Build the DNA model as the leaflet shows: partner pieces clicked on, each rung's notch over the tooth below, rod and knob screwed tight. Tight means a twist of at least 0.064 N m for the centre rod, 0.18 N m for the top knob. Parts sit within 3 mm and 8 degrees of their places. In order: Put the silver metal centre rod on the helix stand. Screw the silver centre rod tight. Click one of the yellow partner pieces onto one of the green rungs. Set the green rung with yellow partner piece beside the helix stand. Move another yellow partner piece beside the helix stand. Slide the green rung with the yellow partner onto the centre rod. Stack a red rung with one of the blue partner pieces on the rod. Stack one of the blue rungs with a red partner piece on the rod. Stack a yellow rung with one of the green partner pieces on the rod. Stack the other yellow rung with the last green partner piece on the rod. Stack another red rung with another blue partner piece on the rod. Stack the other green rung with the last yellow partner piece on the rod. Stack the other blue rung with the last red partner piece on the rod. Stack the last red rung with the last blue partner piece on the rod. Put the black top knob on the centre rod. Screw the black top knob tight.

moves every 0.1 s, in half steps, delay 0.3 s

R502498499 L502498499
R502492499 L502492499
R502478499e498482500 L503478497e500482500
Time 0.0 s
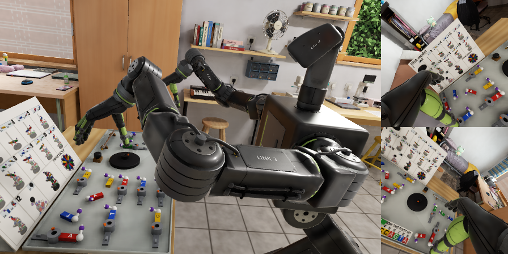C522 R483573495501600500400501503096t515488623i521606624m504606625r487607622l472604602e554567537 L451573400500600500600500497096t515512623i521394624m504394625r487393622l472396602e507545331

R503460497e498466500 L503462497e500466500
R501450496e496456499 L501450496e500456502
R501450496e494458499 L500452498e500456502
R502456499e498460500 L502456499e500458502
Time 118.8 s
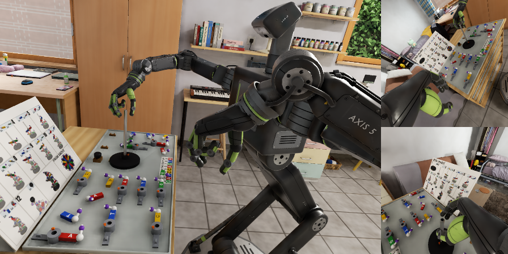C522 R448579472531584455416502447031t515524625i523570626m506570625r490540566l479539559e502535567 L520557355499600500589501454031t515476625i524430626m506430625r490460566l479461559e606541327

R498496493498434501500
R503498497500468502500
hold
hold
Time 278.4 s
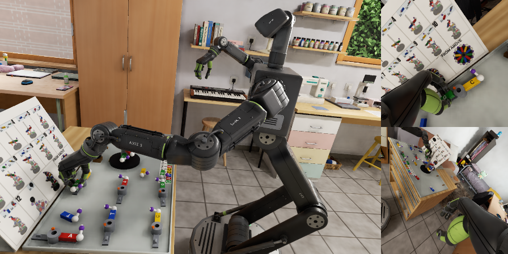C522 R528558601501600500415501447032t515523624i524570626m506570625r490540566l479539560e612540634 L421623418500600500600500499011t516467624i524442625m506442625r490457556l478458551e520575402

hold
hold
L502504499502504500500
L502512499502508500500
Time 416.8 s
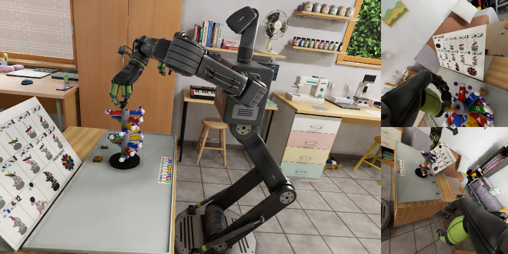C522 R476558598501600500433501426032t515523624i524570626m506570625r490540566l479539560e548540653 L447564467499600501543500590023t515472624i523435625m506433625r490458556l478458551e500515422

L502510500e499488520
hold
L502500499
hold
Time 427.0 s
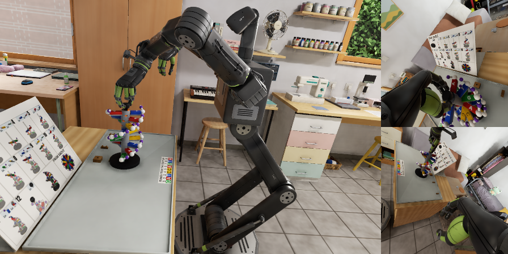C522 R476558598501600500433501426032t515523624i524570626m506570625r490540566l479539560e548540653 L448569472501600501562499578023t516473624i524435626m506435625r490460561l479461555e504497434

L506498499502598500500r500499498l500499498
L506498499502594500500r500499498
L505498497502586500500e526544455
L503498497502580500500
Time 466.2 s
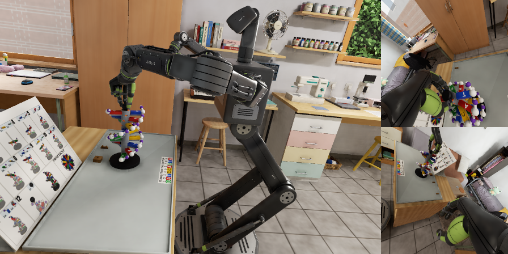C522 R476558598501600500433501426032t515523624i524570626m506570625r490540566l479539560e548540653 L448569472499600501559501419022t517471624i523434625m505436625r490457556l478458551e517522401

L503508497499536498500
L505508497499568498500t496473490i499515495m501513495
L504508499500556498500
hold
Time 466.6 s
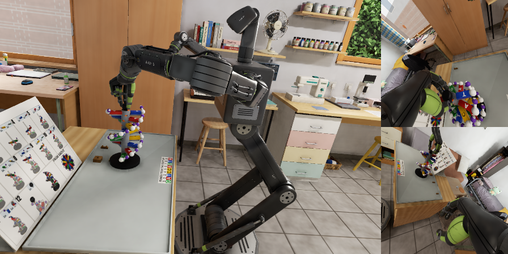C522 R476558598501600500433501426032t515523624i524570626m506570625r490540566l479539560e548540653 L448569472499600501555501416022t517471624i523434625m505436625r490457556l478458551e517523401

hold
hold
L505508497499514498500
L505508497499534498500
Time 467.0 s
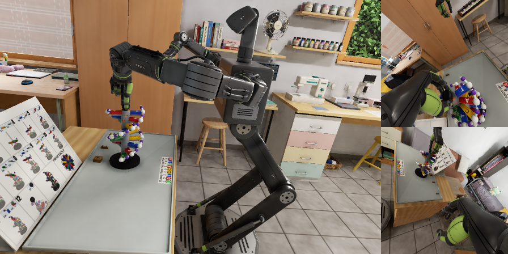C522 R476558598501600500433501426032t515523624i524570626m506570625r490540566l479539560e548540653 L448569472499600501528501404022t517471624i524434625m506435625r490457556l478458551e512527404

L504508499500540498500t495473489
L506508499500524498500
L507508498
hold
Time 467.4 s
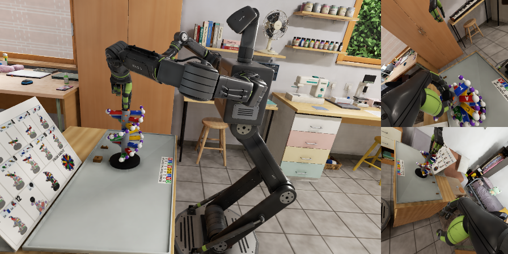C522 R476558598501600500433501426032t515523624i524570626m506570625r490540566l479539560e548540653 L448569472499600501513501401022t517471624i524434625m506435625r490457556l478458551e510528405

hold
L505506497t496478493i498511497m500511496
L505504497t498491498i499504499m500504499
Lt500501500i500499500m500499500
Lt500503500i500497500m500497500
Lt500504500i500495500m500495500
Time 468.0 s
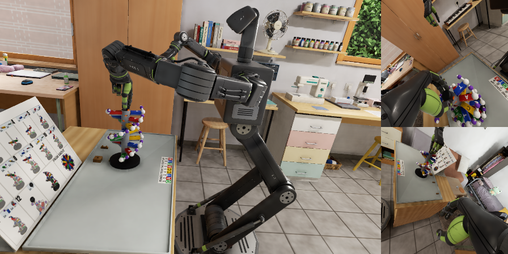C522 R476558598501600500433501426032t515523624i524570626m506570625r490540566l479539560e548540653 L448569472499600501507501400022t516472624i524434625m506435625r490457556l478458551e509528406

Lt499514500i500486500m500486500r500500503l500501501
Lt499512500i500490500m501485499r500501504l501502505
Lt499508500i500494500m501492500r500504505l500501504
Lr500502505l500501503
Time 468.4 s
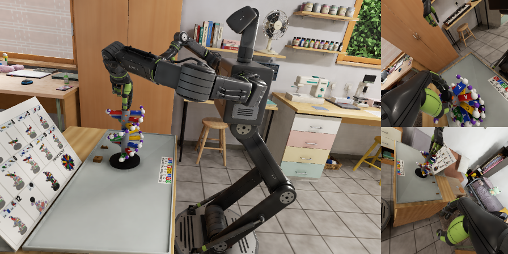C522 R476558598501600500433501426032t515523624i524570626m506570625r490540566l479539560e548540653 L449570472500600501507501400031t517476624i524430625m506431625r490457556l478458551e508529407

Lr500499504l501502503
Lm500501500r500499503l501502503
Lr500500502
Ll500500502
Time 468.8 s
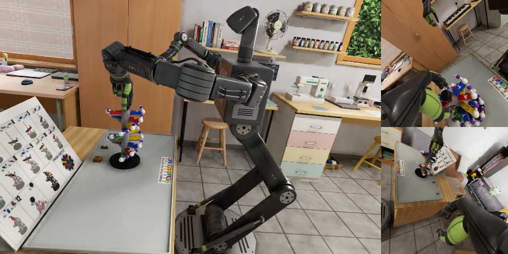C522 R476558598501600500433501426032t515523624i524570626m506570625r490540566l479539560e548540653 L449570472500600501506501400051t515486624i524421625m507420625r490460562l478460555e508529407

Lr500501501
hold
Lr500500501l500499501
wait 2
L500478498l501500500
L503454497500496500500
L517438482500486500500
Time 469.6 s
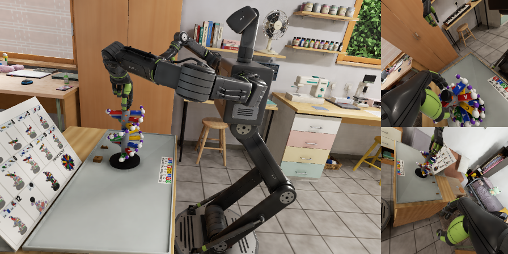C522 R476558598501600500433501426032t515523624i524570626m506570625r490540566l479539560e548540653 L449570472500600501506501400051t515486624i524421625m507420625r490460566l478461560e508529407

L536434462500474500500
L558452434500464502500e582486444
L573478415500458502500e608504432
L578496408500454500500e615524436
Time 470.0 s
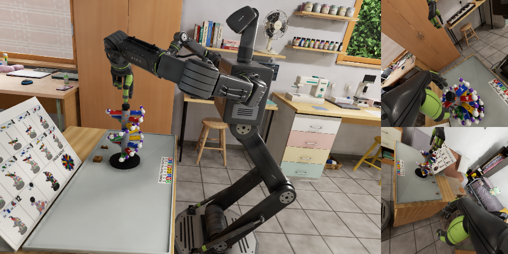C522 R475558598501600500433501426032t515523624i524570626m506570625r490540566l479539560e548540653 L450562470500600501511501401051t515486624i524421625m507420625r490460566l479461560e510526405

L578500410500454498500e616536446
L575502412500456498500e615542458
L572500417500458500500
L560500432498462500500
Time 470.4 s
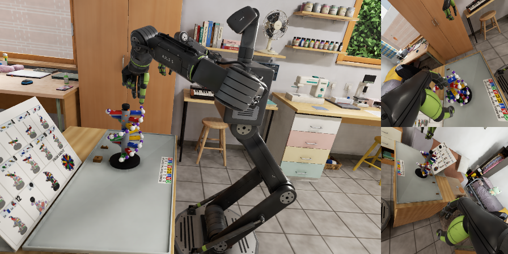C522 R476558598501600500433501426032t515523624i524570626m506570625r490540566l479539560e548540653 L466556451499600501545501411051t515486624i524421625m507420625r490460566l479461560e532527392

L543502451498470500500
L523500475498484500500
hold
L498498500500500498500
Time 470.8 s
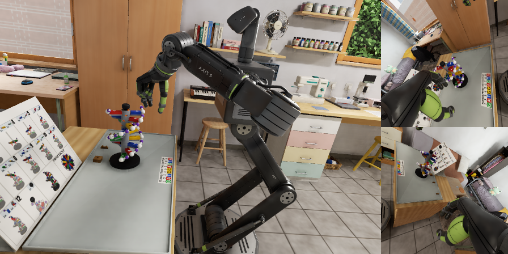C522 R476558598501600500433501426032t515523624i524570626m506570625r490540566l479539560e548540653 L481557435498600501570502429051t515486624i524421625m507420625r490460566l479461560e556537385

hold
hold
hold
hold
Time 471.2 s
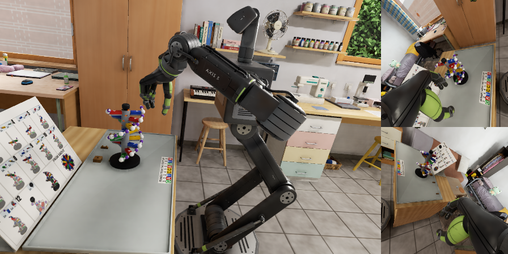C522 R476558598501600500433501426032t515523624i524570626m506570625r490540566l479539560e548540653 L482557433499600501574501432051t515486624i524421625m507420625r490460566l479461560e560539385

hold
hold
hold
hold
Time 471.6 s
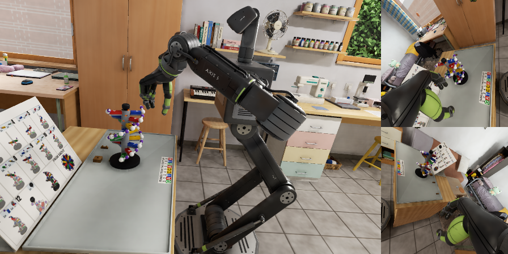C522 R476558598501600500433501426032t515523624i524570626m506570625r490540566l479539560e548540653 L482557433499600501573501432051t515486624i524421625m507420625r490460566l479461560e559539385

hold
hold
hold
hold
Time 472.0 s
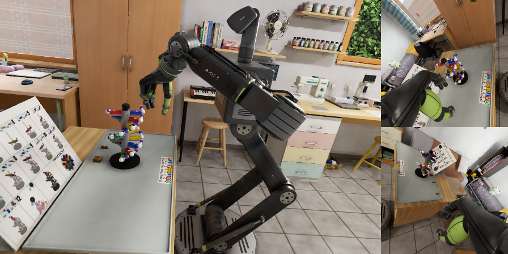C522 R476558598501600500433501426032t515523624i524570626m506570625r490540566l479539560e548540653 L482557433499600501573501432051t515486624i524421625m507420625r490460566l479461560e559539385

done
